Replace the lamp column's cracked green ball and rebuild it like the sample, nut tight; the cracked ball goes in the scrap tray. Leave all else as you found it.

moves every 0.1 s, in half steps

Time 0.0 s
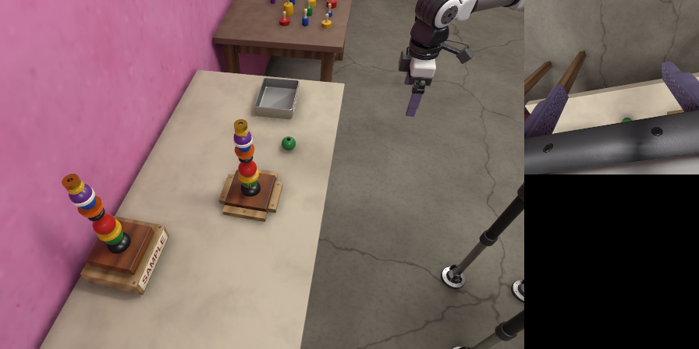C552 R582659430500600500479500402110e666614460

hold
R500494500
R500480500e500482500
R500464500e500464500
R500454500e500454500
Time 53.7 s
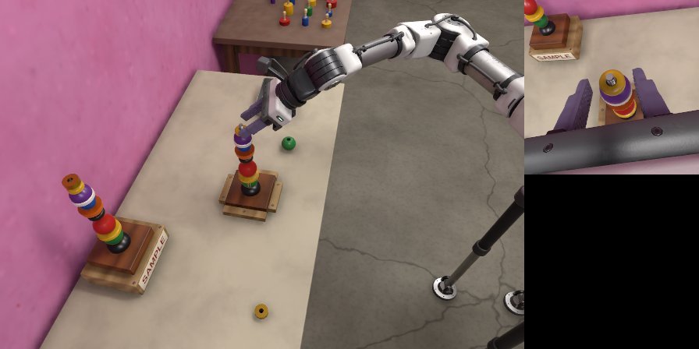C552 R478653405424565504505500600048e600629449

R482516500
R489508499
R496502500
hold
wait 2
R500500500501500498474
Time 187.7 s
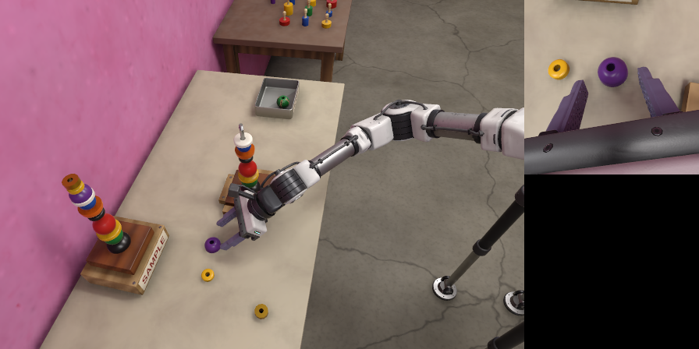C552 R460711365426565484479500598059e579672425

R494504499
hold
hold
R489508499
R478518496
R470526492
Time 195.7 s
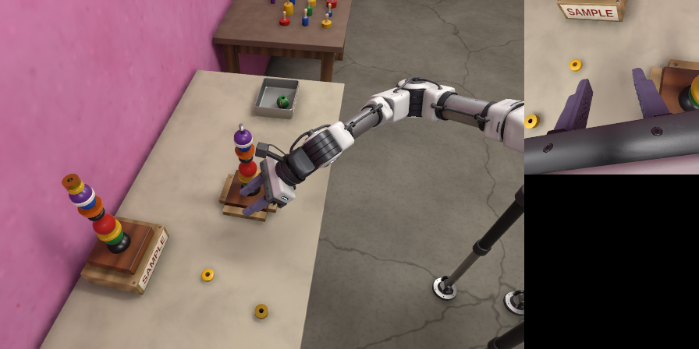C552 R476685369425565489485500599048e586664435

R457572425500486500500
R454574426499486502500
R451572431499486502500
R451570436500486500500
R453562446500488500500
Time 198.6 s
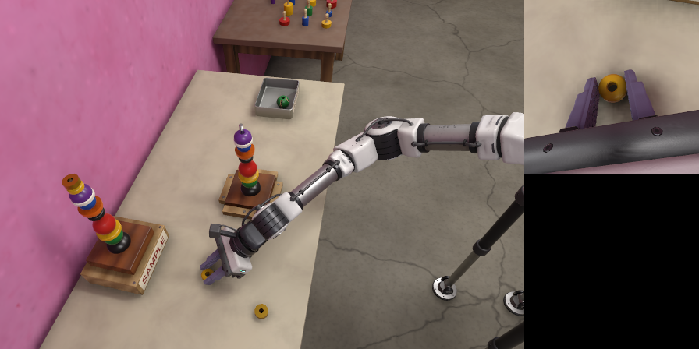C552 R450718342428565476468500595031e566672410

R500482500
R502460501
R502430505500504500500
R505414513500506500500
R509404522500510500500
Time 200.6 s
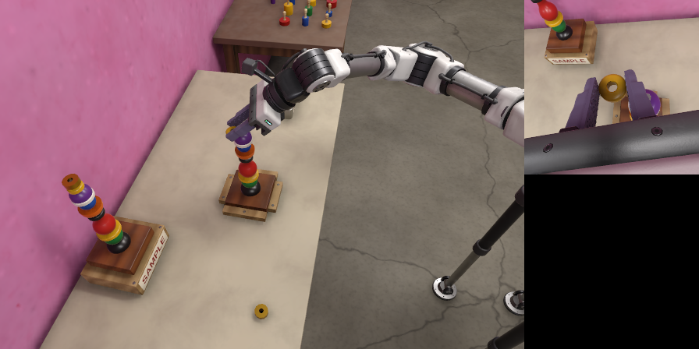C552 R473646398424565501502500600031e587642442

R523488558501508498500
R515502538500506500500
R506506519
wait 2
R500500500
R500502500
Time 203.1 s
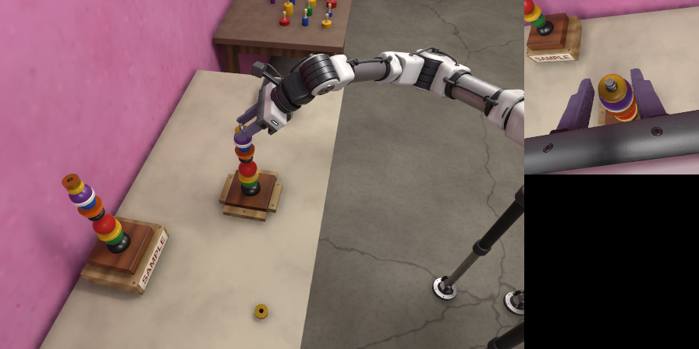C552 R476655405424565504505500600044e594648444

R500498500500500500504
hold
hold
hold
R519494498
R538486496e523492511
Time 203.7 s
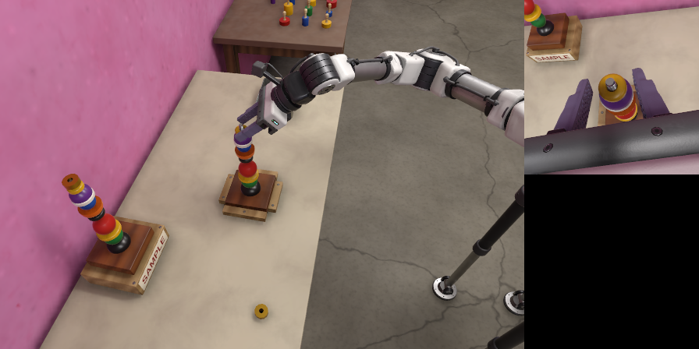C552 R477654404424565504505500600048e595648445

R549482495501500498500e529490514
R549486491500498496500e525490512
R545502473501498489500e508488506
R535514451501498485500e486484497
R525532423500496478500e459484484
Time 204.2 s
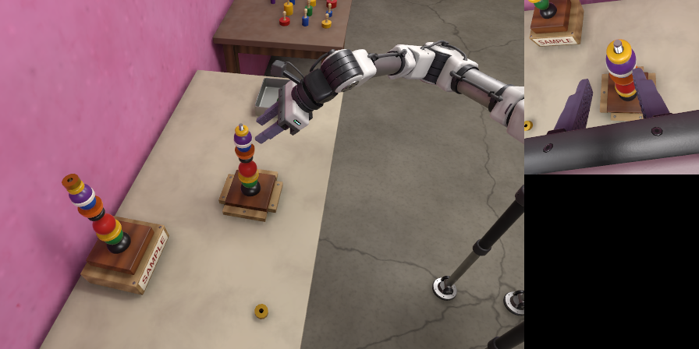C552 R489653399428569504504499600048e598645447

R516546405499496475500e440486473
R507554399500496473500e430486466
R502556401502496474500
R499558402503496472500
R498560401501494471500
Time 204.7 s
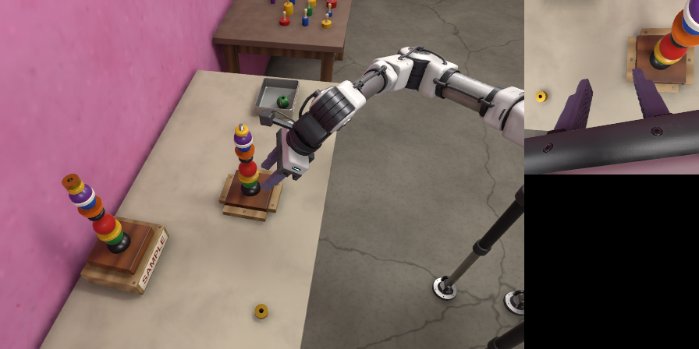C552 R491666374446584502501498600048e580642437

R495560402500494473500
R494562403500496473500
R493562405502496474500
R492564407502496474500
R491564409500496473500
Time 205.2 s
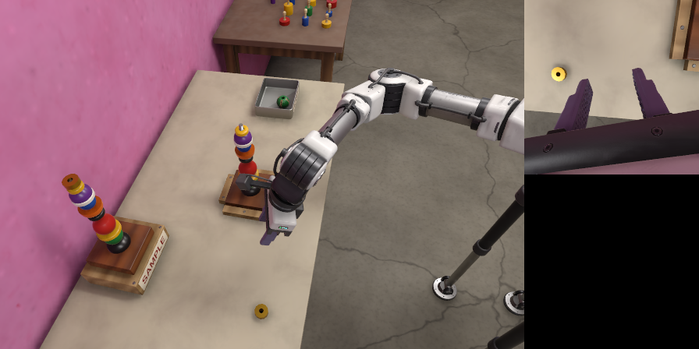C552 R489682349468595501496497600048e562644419

R491566409500496473500
R490568412502494474500e452510412
R491572415502494474500
R491572424499496475500
R494572435500496478500
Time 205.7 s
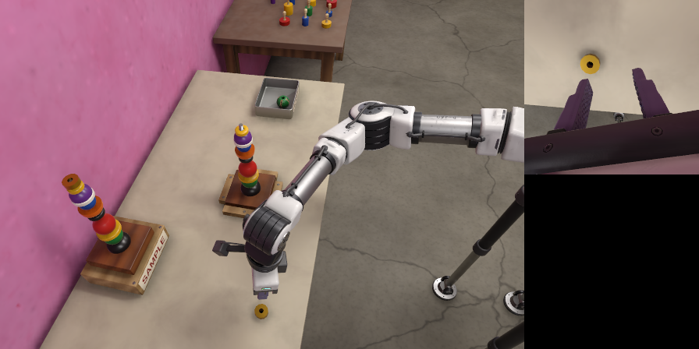C552 R487701327492600501491498600048e550649395

R494558457500498482500
R498540477501498489500
R499520493
R499506497500500500500
hold
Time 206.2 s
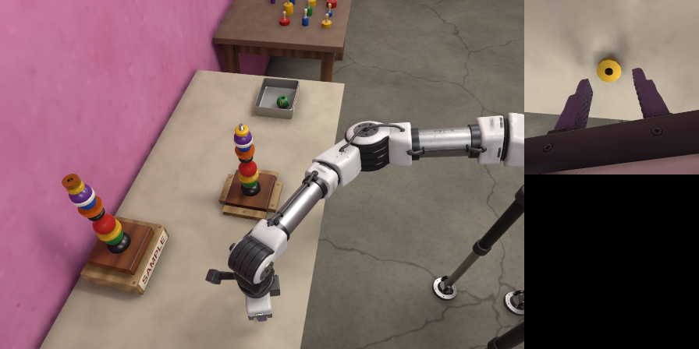C552 R486710320501600501490499599048e548652386

hold
R499520497
R498540495
R500548496
R499536497
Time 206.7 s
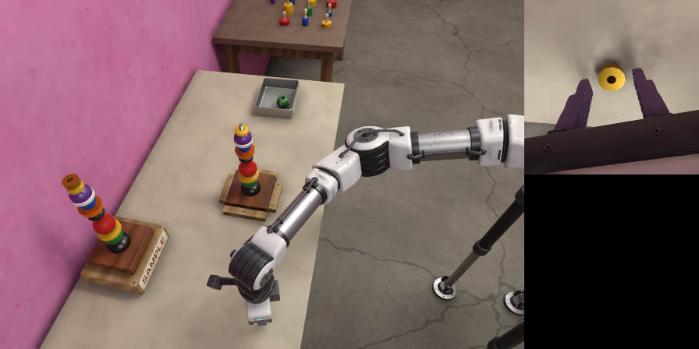C552 R486716320501600501490499599048e548655384

R499520502500502500500
hold
R500500500
R500500500500500500460
R500500500500500500460
R500500500500500500460
hold
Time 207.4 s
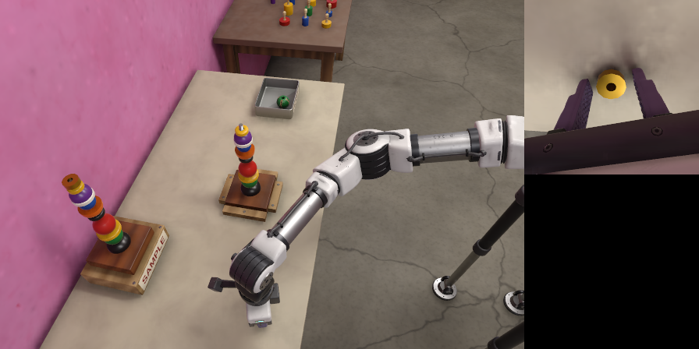C552 R486719320501600501491499600041e548657384

hold
R500500500500500500466
hold
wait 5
R500478500e497484505
R500454500e495474506
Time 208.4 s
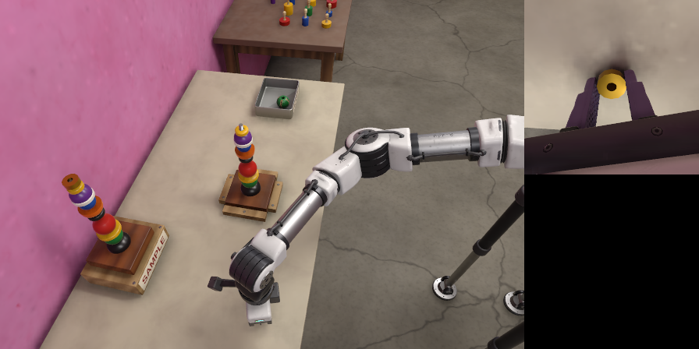C552 R486716320501600501491499600030e548656384

R498424508e494462513
R499406515500502500500e494456517
R497396528500504500500e497452525
R497394538500506500500e499452529
R495398551e503450535
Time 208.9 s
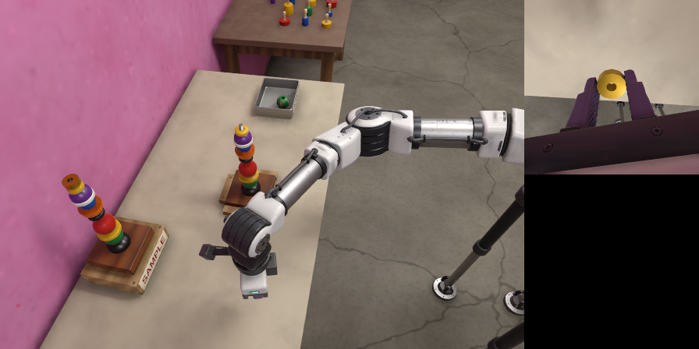C552 R485691326500600501494499600030e547645390

R493402559500504500500
R493408568498504499500
R492414574501506498500e514436545
R492420581e516430544
R492422583500504500500e522424546
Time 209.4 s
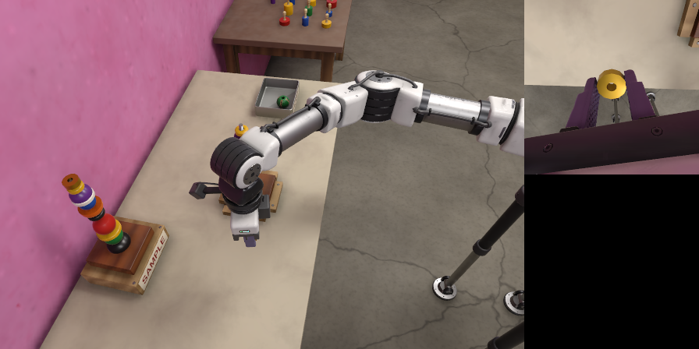C552 R483669345501600501498499600030e550630400

R492428588498504499500e526438546
R491432591500506500500e525440539
R490436593e529444537
R491438596500504500500e525448530
R489442599500506500500
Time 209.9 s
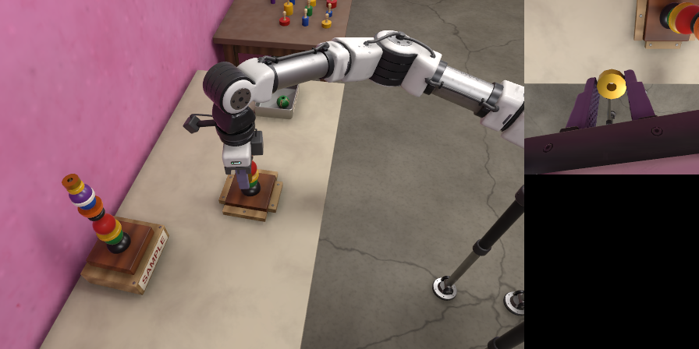C552 R481651369501600500502500600030e557615411

R491446600
R490452602502504501500
R489456604502504501500e517474515
R490464602500506500500e514476512
R492474594e512482508
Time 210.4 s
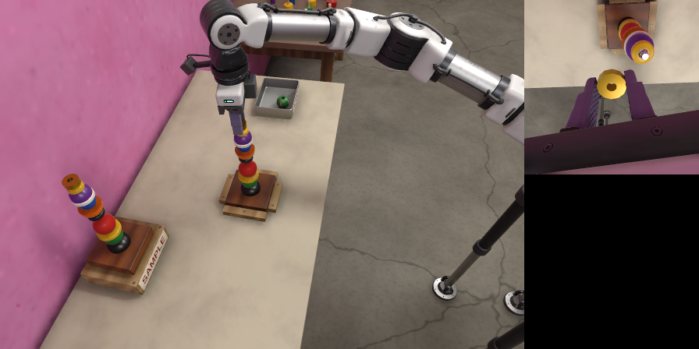C552 R478640396501600500506500600030e562608415

R492488574
R495498551502502501500
R497502523
hold
R500500500
hold
R500502500
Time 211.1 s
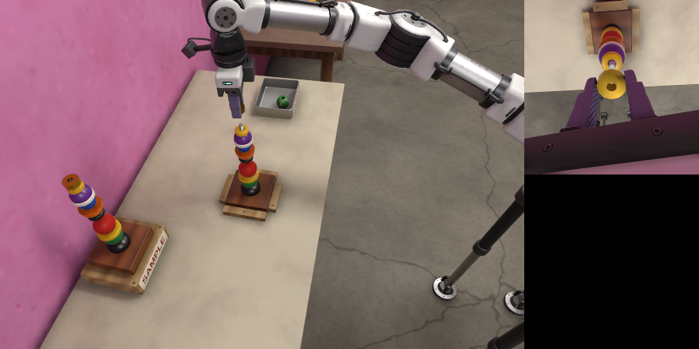C552 R478640405501600501507499600030e563608416

R500516500
R500532500
R500540500
R500538500
R502528501
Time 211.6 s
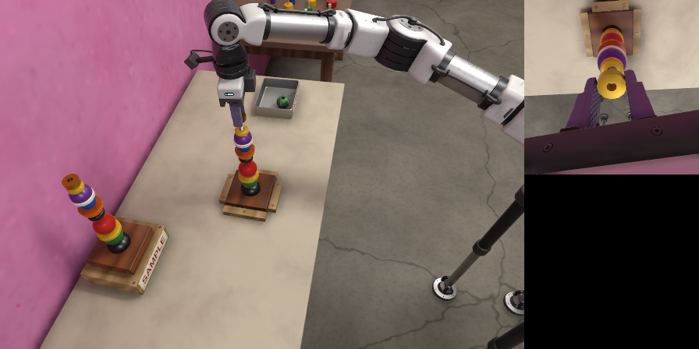C552 R478647405501600501507499600030e563612419

R502520501
R500514500
R498512499
R500508500
R500502500500500500500
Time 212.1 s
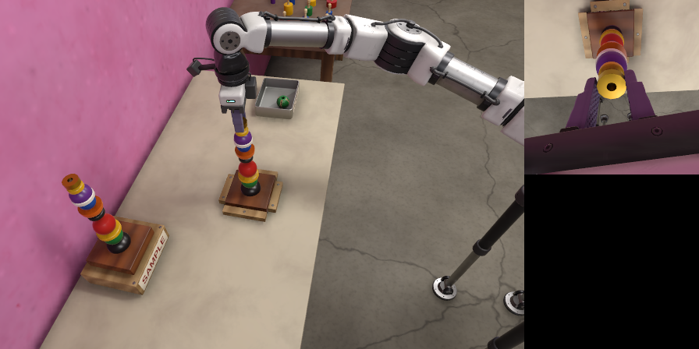C552 R478651405501600500507499600030e564614420

hold
hold
R500502500500544500500e502494501
R500502500500590500500
R500502500500612500500e502492501
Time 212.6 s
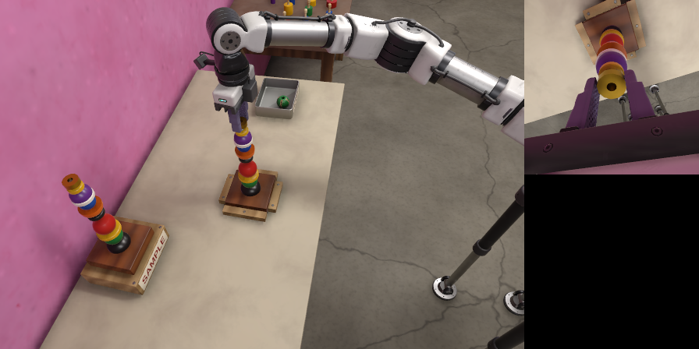C552 R478651405501600500546499589030e564614420

R500502500501612498500
R500502500501614498500
R500502500500614500500e499502502
R500502500500614500500
R500502500500614500500e500494500
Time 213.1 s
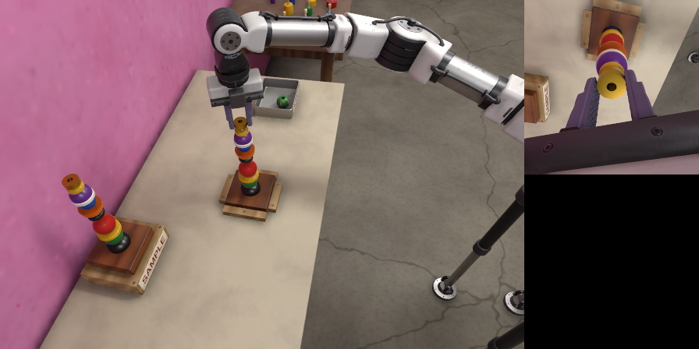C552 R478651405500600501600499508030e564613420

R500502500498614499500
R498502499498612499500e499494497
R498502499501612498500
R498502499501614498500
R498502499500614500500e498496499
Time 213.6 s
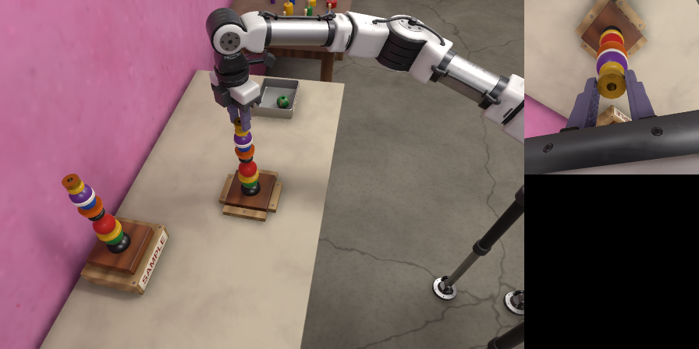C552 R478651405501600501560500420030e564612420

R500502500500614500500
R498502499500612500500e503492499
R498502499500612500500
R498502499500614500500
R498500499500614500500e501494498
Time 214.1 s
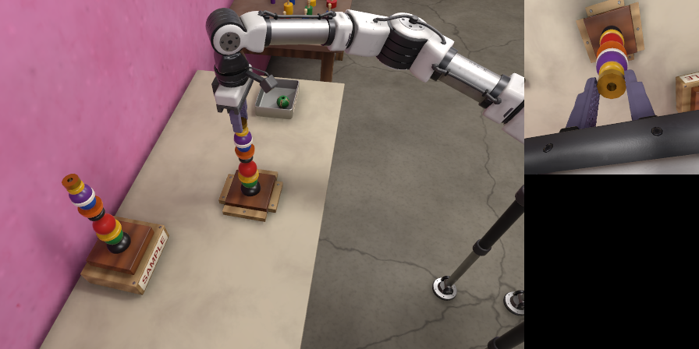C552 R478651405501600501464501407030e564611420

R498500499500614500500
R498500499500614500500e503492499
R498500499500612500500
R500500500500612500500e504490500
R500500500500614500500
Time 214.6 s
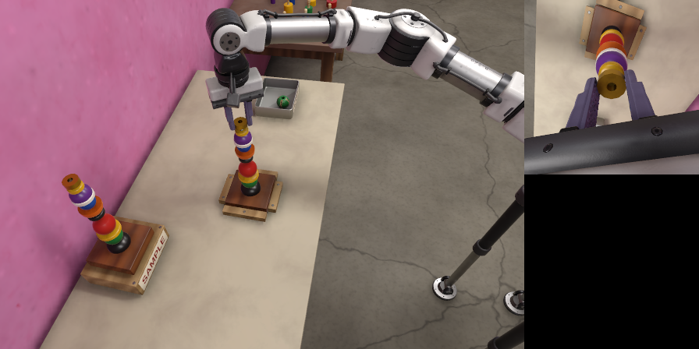C552 R478651405501600501402501481030e565609420

R498500499500614500500
R498500499500614500500e501494498
R498500499500612500500
R500500500500612500500
R500500500500606500511e503492499
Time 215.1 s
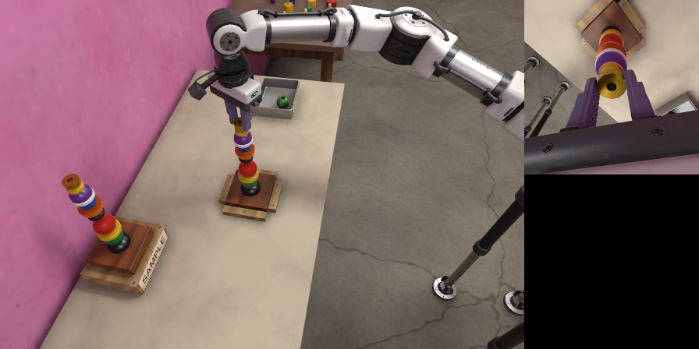C552 R478651405501600501431500573030e565608420

R500500500500570500500
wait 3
R500500500500500500500
hold
hold
R500500500500454500500
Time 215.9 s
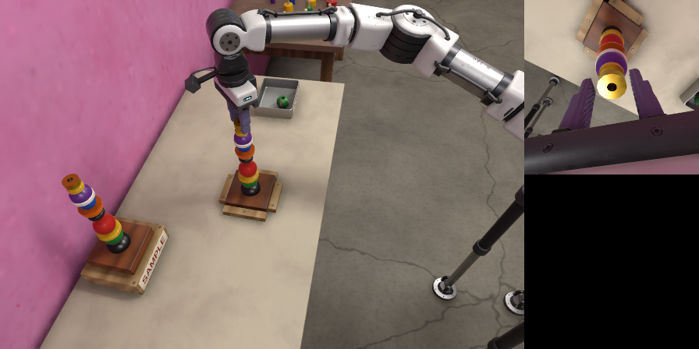C552 R478651405501600501448500586041e565607420

R500500500500408500500e497504501
R500500500500386500500
R500500500500386500500
R500502500500386500500e500504500
R500500500500386500500
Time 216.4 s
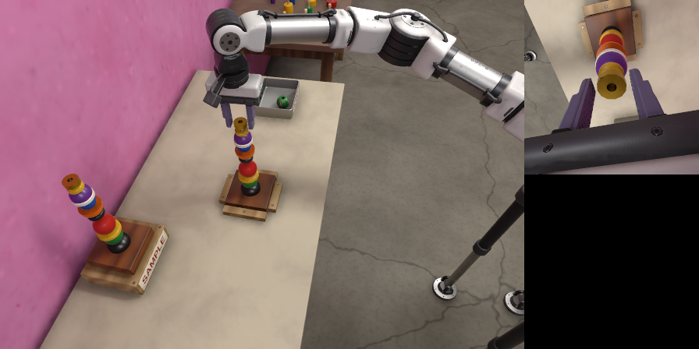C552 R478651405501600501401501510041e565609420

R500498500500384500500
R500500500500384500500e497506501
R499502502500384500500
R500500500500386500500
R500500500500386500500e498504499
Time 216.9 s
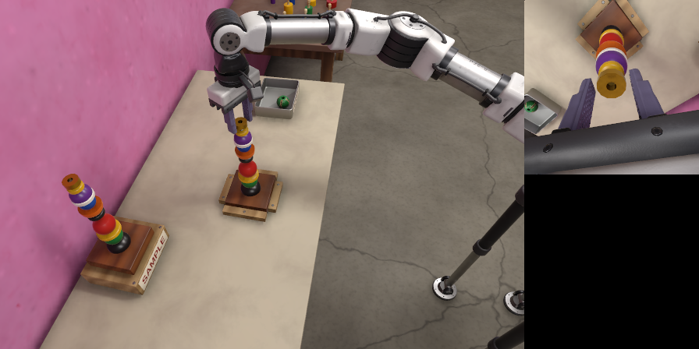C552 R478651405501600501440501420041e565611420

R500500500500384500500
R500500500500384500500e500500500
R500500500500386500500
R500500500500386500500
R500500500500384500500e498504499
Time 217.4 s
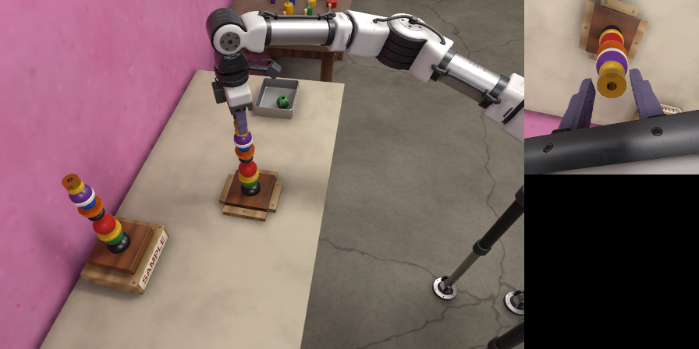C552 R478651405501600500537500407041e564612420

R500500500500384500500
R500500500500386500500e498502499
R500500500500386500500
R500500500500384500500e498502499
R500500500500384500500
